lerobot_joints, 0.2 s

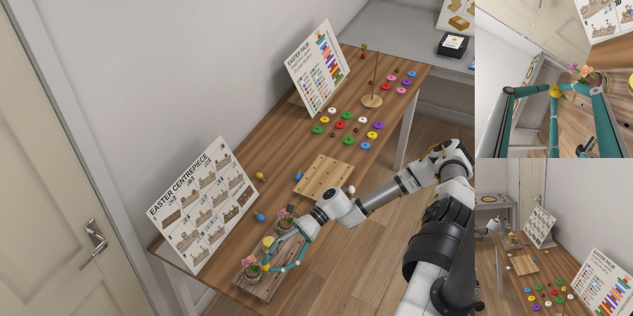R joints 24 71 -67 110 -14 23 -123, 470 -111 149, 36 87 -34, -11 -32 -94, 23, tips 0 -17 199, 16 9 199, -16 10 199. Torso joints 399. Base. Camera 21 509 1388, 45 -55 -70, -83 -55 -10
{"j1.pos": 23.6, "j2.pos": 70.8, "j3.pos": -66.8, "j4.pos": 110.5, "j5.pos": -14.2, "j6.pos": 22.6, "j7.pos": -123.0, "grip.pos": 13, "thumb_x.pos": 0.0, "thumb_y.pos": -16.9, "thumb_z.pos": 199.3, "index_x.pos": 15.7, "index_y.pos": 8.7, "index_z.pos": 199.3, "middle_x.pos": -16.1, "middle_y.pos": 9.6, "middle_z.pos": 199.2, "t1.pos": 399.3, "forward.pos": 0.0, "left.pos": 0.0, "turn_left.pos": 0.0}

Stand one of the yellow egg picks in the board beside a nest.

{"j1.pos": 13.2, "j2.pos": 63.3, "j3.pos": -59.7, "j4.pos": 105.1, "j5.pos": -14.1, "j6.pos": 24.8, "j7.pos": -141.7, "grip.pos": 5, "thumb_x.pos": 0.0, "thumb_y.pos": -10.9, "thumb_z.pos": 196.9, "index_x.pos": 4.8, "index_y.pos": 2.9, "index_z.pos": 195.4, "middle_x.pos": -5.4, "middle_y.pos": 4.7, "middle_z.pos": 196.1, "t1.pos": 399.3, "forward.pos": 0.0, "left.pos": 0.0, "turn_left.pos": 0.0}
